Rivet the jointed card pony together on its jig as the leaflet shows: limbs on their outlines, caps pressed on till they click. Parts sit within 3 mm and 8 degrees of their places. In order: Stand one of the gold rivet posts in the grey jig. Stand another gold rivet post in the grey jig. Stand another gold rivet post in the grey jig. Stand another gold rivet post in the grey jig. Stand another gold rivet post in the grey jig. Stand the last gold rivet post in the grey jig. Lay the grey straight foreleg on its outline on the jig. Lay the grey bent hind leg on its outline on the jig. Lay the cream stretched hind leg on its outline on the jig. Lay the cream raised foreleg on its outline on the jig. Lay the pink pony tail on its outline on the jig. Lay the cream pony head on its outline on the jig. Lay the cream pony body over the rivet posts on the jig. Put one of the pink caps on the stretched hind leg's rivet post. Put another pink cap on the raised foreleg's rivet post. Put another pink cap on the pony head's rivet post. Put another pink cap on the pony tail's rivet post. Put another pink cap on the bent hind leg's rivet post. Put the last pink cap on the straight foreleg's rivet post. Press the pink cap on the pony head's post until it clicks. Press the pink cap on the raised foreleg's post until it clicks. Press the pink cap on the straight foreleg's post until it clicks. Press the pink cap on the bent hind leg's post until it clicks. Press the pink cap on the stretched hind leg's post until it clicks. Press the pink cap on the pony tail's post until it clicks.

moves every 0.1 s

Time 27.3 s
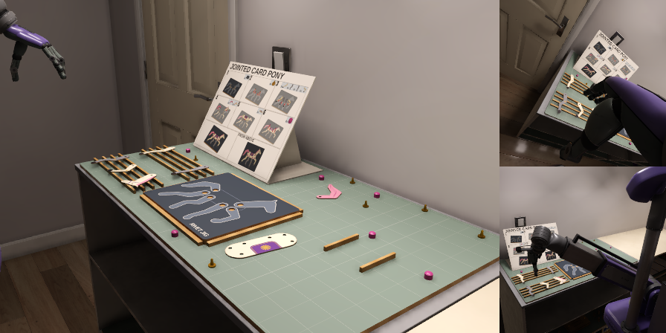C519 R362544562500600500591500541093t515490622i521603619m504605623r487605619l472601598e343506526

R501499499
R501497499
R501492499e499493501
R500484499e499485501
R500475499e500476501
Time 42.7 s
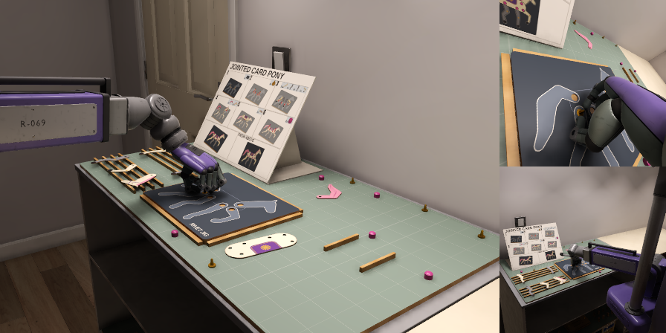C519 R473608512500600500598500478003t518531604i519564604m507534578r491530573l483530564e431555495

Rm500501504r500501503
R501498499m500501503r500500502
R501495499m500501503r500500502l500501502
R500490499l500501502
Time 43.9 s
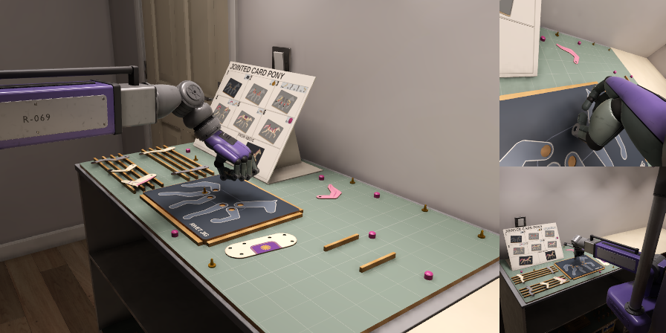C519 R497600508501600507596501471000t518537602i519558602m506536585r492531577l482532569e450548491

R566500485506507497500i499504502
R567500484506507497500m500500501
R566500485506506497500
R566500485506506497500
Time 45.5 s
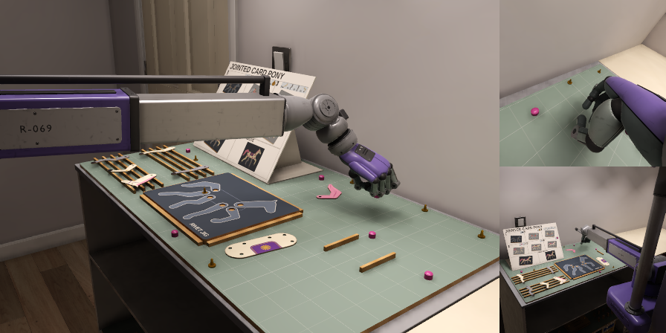C519 R571600494516595526586500448001t518534604i519562604m506536587r491531579l482532570e514552481

hold
hold
B504498500
B514493500
B528485500
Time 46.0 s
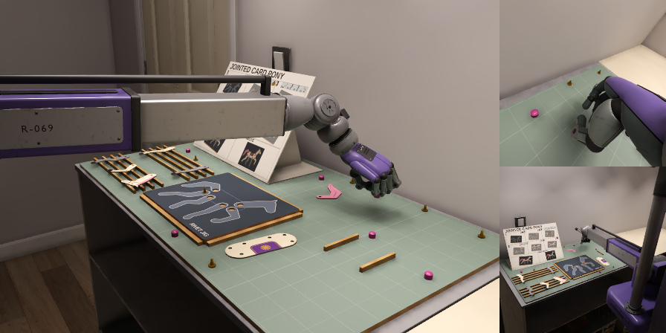C519 R572600494516595526586500448001t518534604i519562604m506536587r491531579l482532570e517552481

B540479500
B546476500
B545477500
B537481500
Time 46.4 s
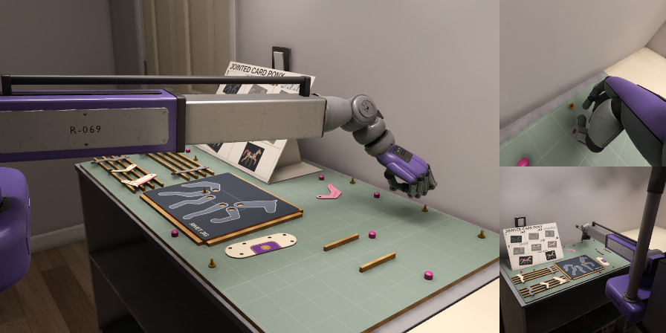C519 R593600493516595526586500448001t518534604i519562604m506536587r491531579l482532570e536552480

B523488500
hold
hold
hold
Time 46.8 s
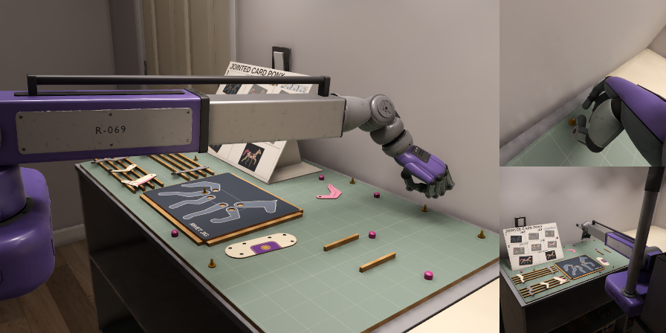C519 R599600492516595526586500448001t518534604i519562604m506536587r491531579l482532570e542551479

hold
hold
hold
hold
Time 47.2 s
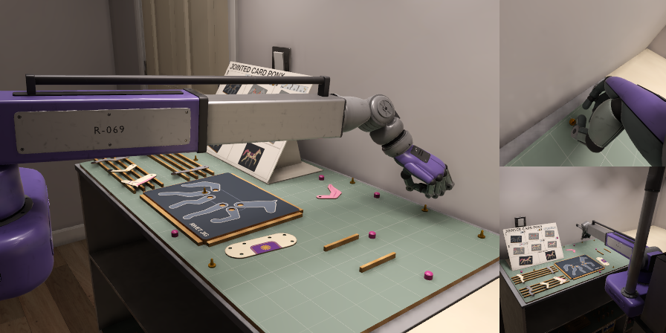C519 R599600492516595526586500448001t518534604i519562604m506536587r491531579l482532570e543552480

R501506502
R502514505
R502521505
R500521502
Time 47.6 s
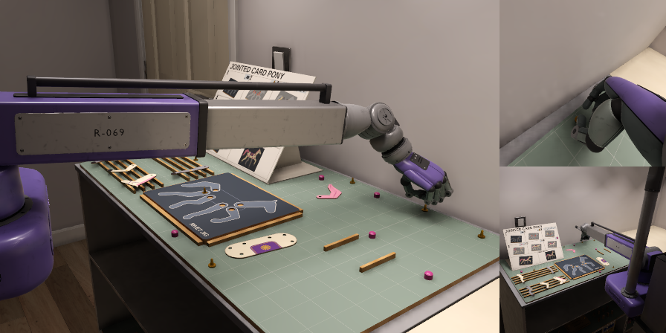C519 R600606494516595526586500448001t518534604i519562604m506536587r491531579l482532570e544556481

R499518499
R499512499
hold
R499501499
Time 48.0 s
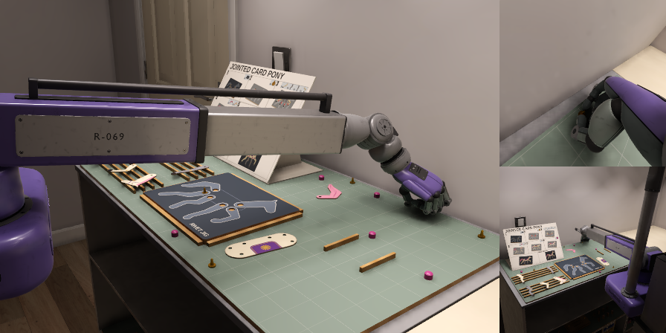C519 R600611494516595526586500448001t518534604i519562604m506536587r491531579l482532570e543561481

hold
Rt500503501i500497500
R500499499t500505500i501496499
Rt500504500i501495499
Rt500503500i501495499
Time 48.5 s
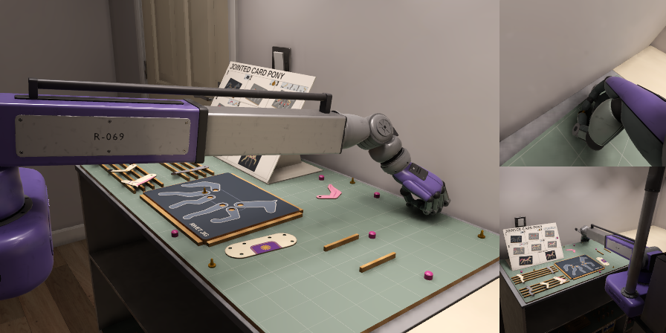C519 R600611494516595526586500448000t518538604i519557603m506536587r491531579l482532570e544561481

Ri500496499
R499499499t500502500i500496499
Rt500499499i500499499m500500499r500500499
Rt500502498i500497498m500499496r500499496l501500497
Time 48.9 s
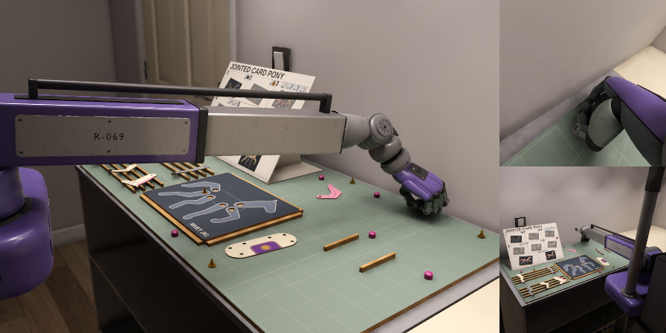C519 R600611494516595526586500448000t518538604i519555603m506536586r491531578l482532570e544561481

R499498499m500498496l501499496
R499497499t501504498i501496498m500498496r500499496
R499496499m500498496r500499496l501499496
Rm501499496r500499496l501500496
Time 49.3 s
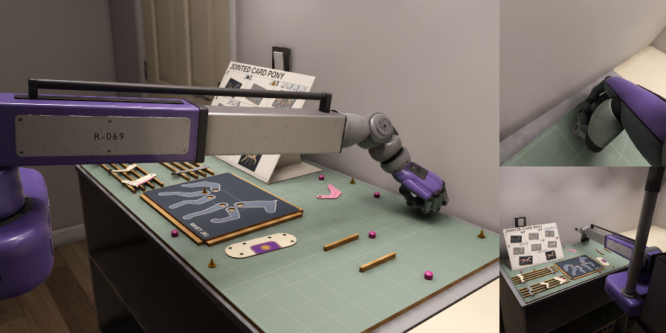C519 R600610494516595526586500448000t518538604i520554603m506534581r492530573l483531565e543560481

Rt500504498m501499496r500499496l501500496
Rm500499496r500499496l501500497
Rm500499496r500499496l501500497
R500497499m500499496r500499496
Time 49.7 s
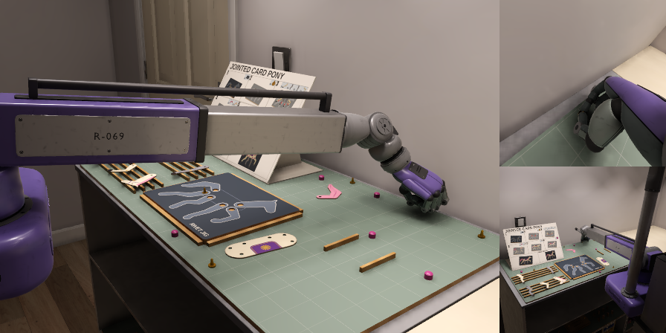C519 R600610494516595526586500448000t518539604i520554603m507532576r492529569l483531560e543560481

R499490499
R497481500
R488469502
R477464506m500501499r500501498
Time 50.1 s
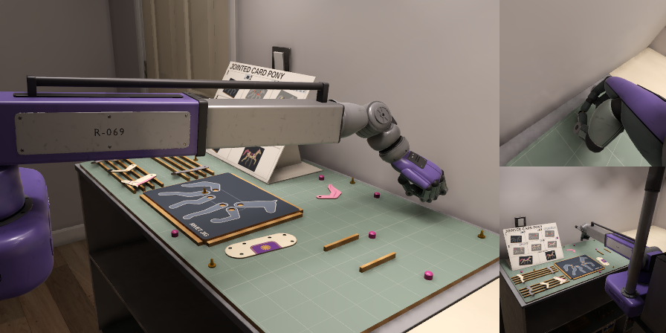C519 R597602495516595526586500448000t517539604i520554603m507532574r492528568l483531559e542555481

R459472512
R445486517
R436497519
R434499520r500500497
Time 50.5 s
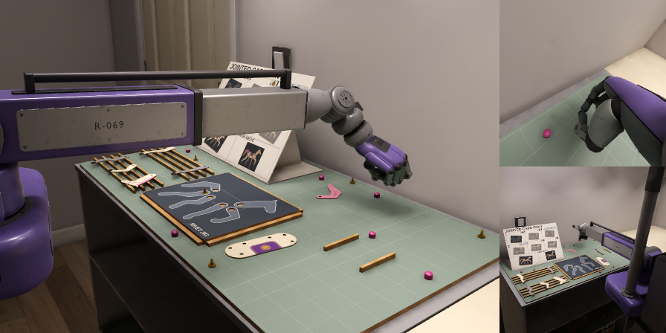C519 R577597501516595526586499448000t517539604i520554603m507533573r492529567l483531559e525549485

R434500520
R433500520
R433500520
R433500520
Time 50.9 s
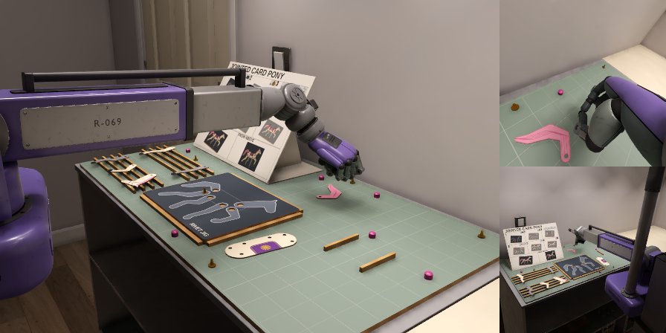C519 R553597509517595526586499448000t517539604i520554603m507533573r492529566l483531559e502549490

R434500520
R434500520
R434500519
R433500520
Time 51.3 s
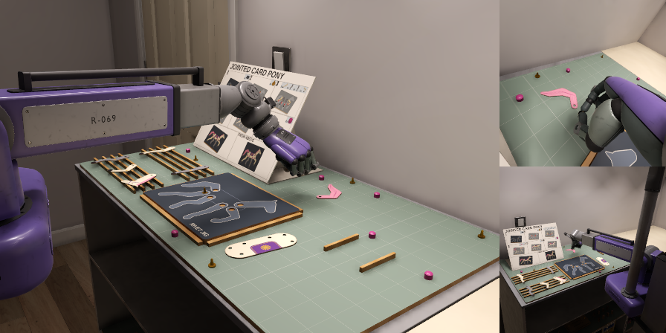C519 R528597516517595526586499448000t517539604i520554603m507533573r492529566l483531559e480549495

R433500520
R434500520
R437503519
R442506517
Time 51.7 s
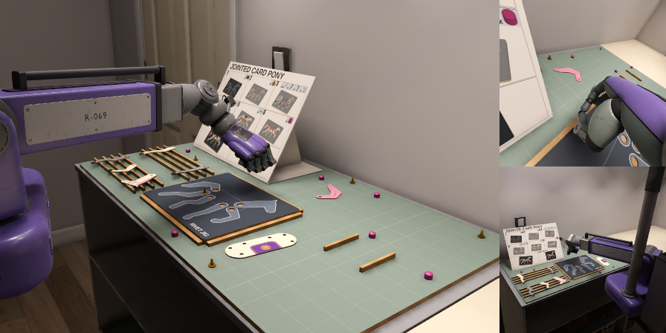C519 R504598523517595526586499448000t517539604i520554603m507533573r492529566l483531559e458549500

R454509514
R466509510
R482506506
hold
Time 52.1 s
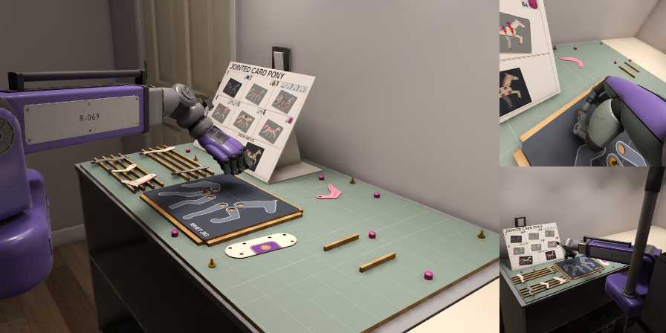C519 R492601527516595526586499448000t517539604i520554603m507533573r492529566l483531559e447552503

R499500500
hold
hold
R500508499501499500500
R500516499
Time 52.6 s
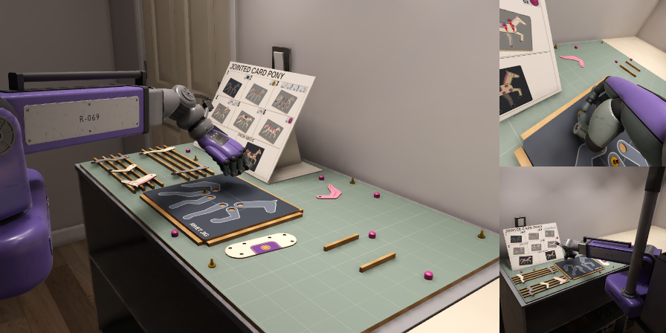C519 R492603527516595527586500449000t517539604i520554603m507533573r492529566l483531559e447552503

R500518499
R500514499
R500507499
hold
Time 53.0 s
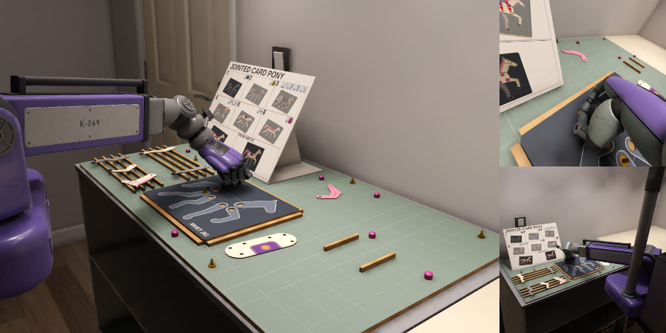C519 R492608527516595527586500449000t517539604i520554603m507533573r492529566l483531559e447557503

hold
Rt501503498i500498499
Rt500501500i500499500r500500499l500500501
Rt500499500i500501500r500500501l501500500
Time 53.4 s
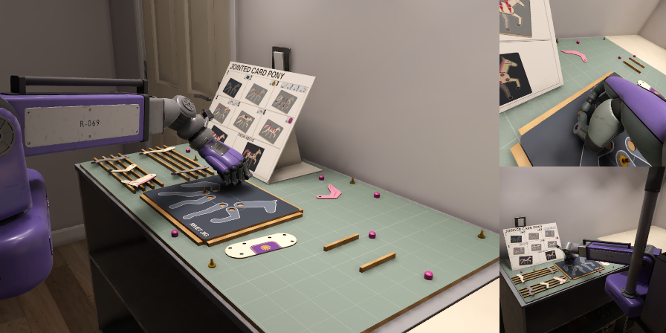C519 R492607527516595527586500449000t518538604i520555603m507533573r492529566l483531559e447557503

Rr499500500l501500500
Rt500499500i500501500r500500499l501500500
Rt500499500i500501500r500500499l499500500
Rt500496501i500503501l500500501
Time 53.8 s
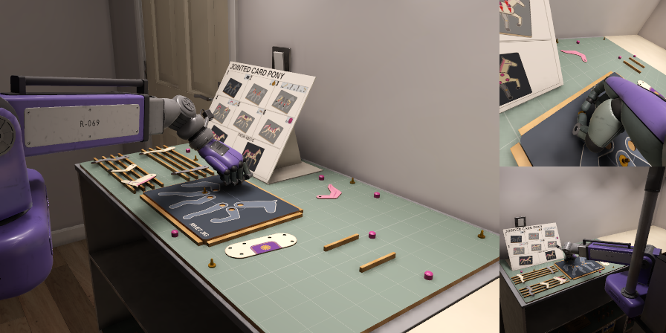C519 R492607527516595527586500449000t518537604i520556603m507533573r492529566l483531558e447557503

Rt500494500i499507501m500501504r500500503l500500502
Rt500496500i499506501m500502508r500500505l500501505
Rt500499500m499502509r499500505l500501506
Rt500501500m499502508l500500504
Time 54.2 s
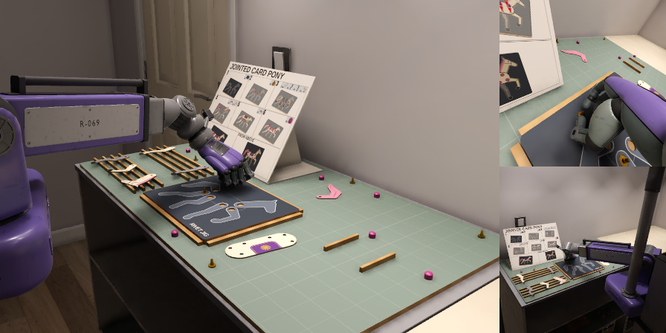C519 R492607527516595527586500449001t518532604i519563604m506535581r492529572l483531564e447557503

R500496499m500501503r499501503l500500506
R500492499m500501503r500501503
R500487499m500501503r500501503
R500484499499500500500t500498500i499502501r500501502l500501502
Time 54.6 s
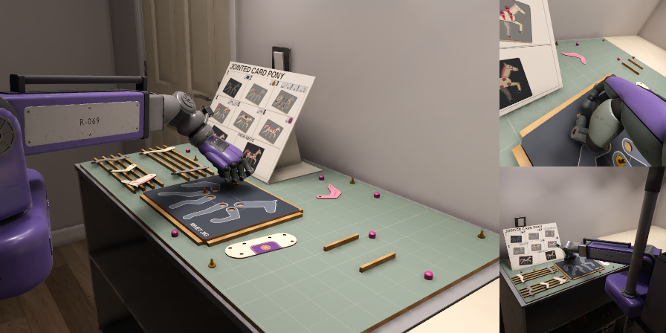C519 R492604527516595527586500449002t518533604i519563604m506536586r492530576l482531568e447555503

R500484499495500503500r500501502l500501502
R500487499490500506500t500498500i499502500l500501502
R501491500486500509500l500501502
R501495500484500510500
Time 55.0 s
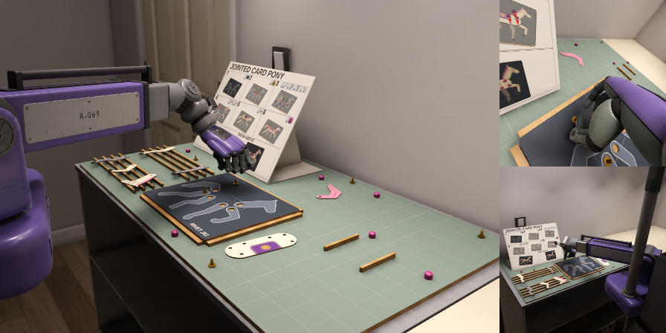C519 R492600527508599514586500449005t518531604i518565605m506536586r492531578l482532570e450550507

R500498500485500509500
R500499499488500507500
R500499499493500504500
R500499499
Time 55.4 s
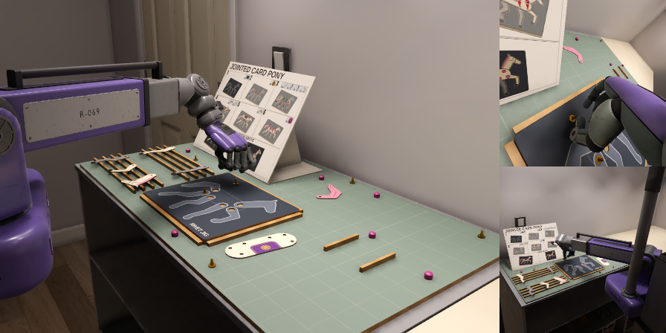C519 R492600526500600500586500449005t518531604i518565605m506536586r492531578l482532570e454548515

hold
hold
R500507498
R500514498
R500518498
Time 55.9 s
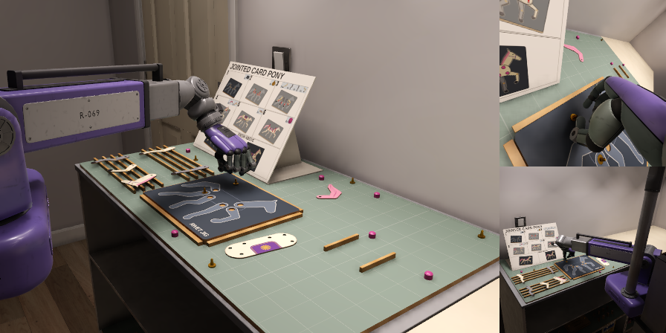C519 R492603526500600500586500449005t518531604i518565605m506536586r492531578l482532570e454550515

R500516499
R499512499
R499509499
R500504499
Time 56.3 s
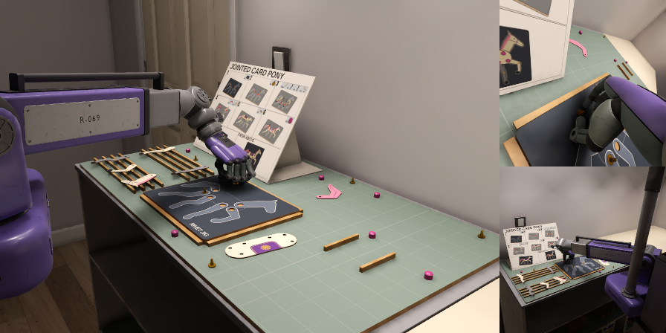C519 R492608526500600500586500449005t518531604i518565605m506536586r492531578l482532570e454555515

hold
R500500499
Rt500503500i500497500
Rt500505500i501496500
Ri501496500
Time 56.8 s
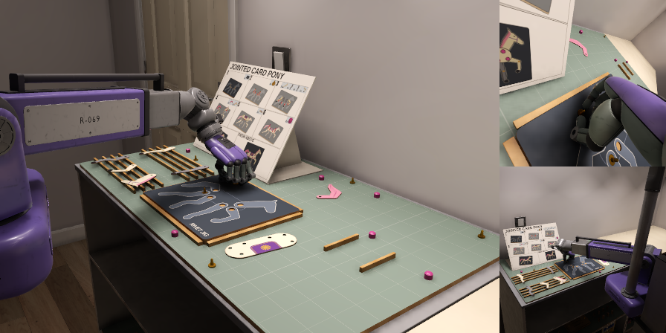C519 R492609526500600500586500449001t518533604i518563604m506536586r492531578l482532570e454555515

Ri501496500
Rt500502500i500496499
Ri500495499
Rt500498499i500499499
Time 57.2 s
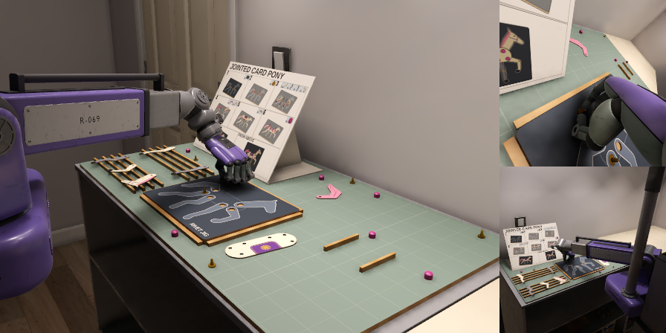C519 R492609526500600500586500449000t518536604i519559604m506536586r492531578l482532570e454555515

Rt500501498i500498498m500499498r500500497l501500499
Rt500502498i500497498m500498496r500499496l501499496
Rt500503499m500498496r500499496
Rt500502500i500498500m500498496r500499496l501499496
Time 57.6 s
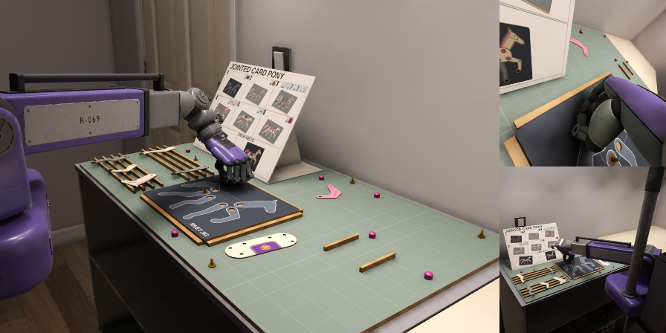C519 R492609526500600500586500449000t518536604i519558603m506535583r492530575l483532567e454555515

R500497499m500499496r500499496l501500497
Rt500501499r500499496
Rt500502498i501497498m500500497
hold
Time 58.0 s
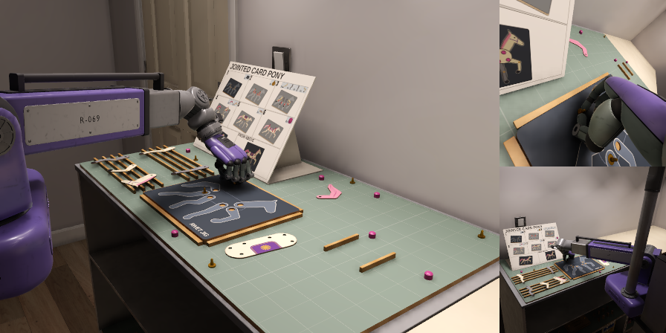C519 R492608526500600500586500449000t518536604i519558604m507534579r492529572l483531563e454555515

hold
R500490498
R500481495500502500500
R499475481500509500500
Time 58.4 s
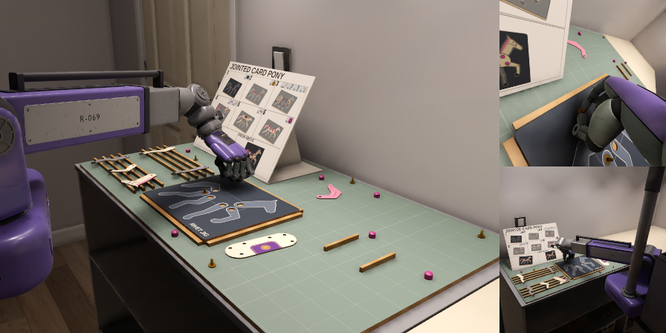C519 R492605526500600500586500449000t518537604i519558604m507534578r492529571l483531563e454552514

R498478464500517500500
R498486448500524500500
R497494439500529500500
R497501437500530501500t500503498i500496498r500500498
